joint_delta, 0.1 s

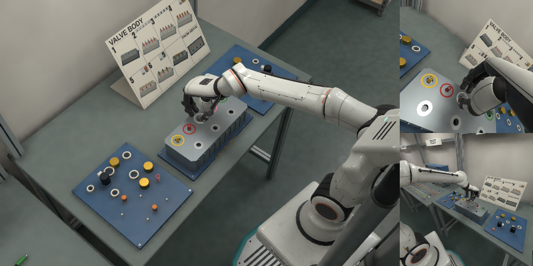R joints -12 -10 118 -15 38 -3, 570 118 118, 3 -1 -100, 99 15 3, 23, tips 21 45 177, 33 88 178, 9 89 178, -14 58 93, -31 57 82. Torso joints 387. Base. Camera -111 679 1224, 45 -38 -81, -64 -77 0

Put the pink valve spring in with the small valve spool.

R420503485342554721499t500500500i500500500m500500500r500500500l501499501 B500500500
